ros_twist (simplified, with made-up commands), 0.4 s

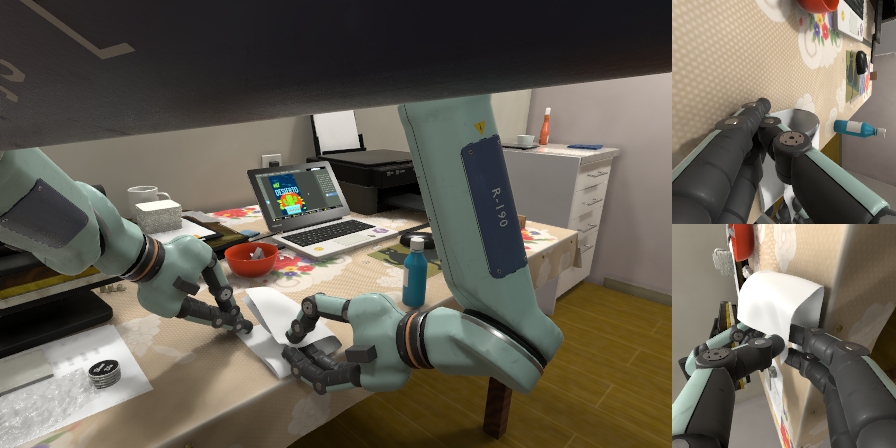R 585 -30 41, 92 4 -38, -38 10 -92, 0, tips 0 -11 175, 15 9 177, -15 9 177. L 726 -40 49, -2 -77 -64, -17 -63 76, 0, tips 0 -25 175, 15 -26 191, -15 -26 192. Camera 238 325 362, 60 -75 -29, -78 -63 1

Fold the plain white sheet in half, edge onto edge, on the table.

right_twist: {linear: {x: 0.001, y: 0.001, z: -0.007}, angular: {x: -0.03, y: 0.02, z: 0.02}}
right_gripper: {position: 0.000}
right_thumb: {thumb_x: 0.000, thumb_y: 0.000, thumb_z: 0.000}
right_index: {index_x: 0.000, index_y: 0.000, index_z: 0.000}
right_middle: {middle_x: 0.000, middle_y: 0.000, middle_z: 0.000}
left_twist: {linear: {x: 0.000, y: 0.000, z: 0.000}, angular: {x: 0.00, y: 0.00, z: 0.00}}
left_gripper: {position: 0.000}
left_thumb: {thumb_x: 0.000, thumb_y: 0.001, thumb_z: -0.001}
left_index: {index_x: 0.000, index_y: 0.000, index_z: 0.000}
left_middle: {middle_x: 0.000, middle_y: -0.008, middle_z: 0.001}
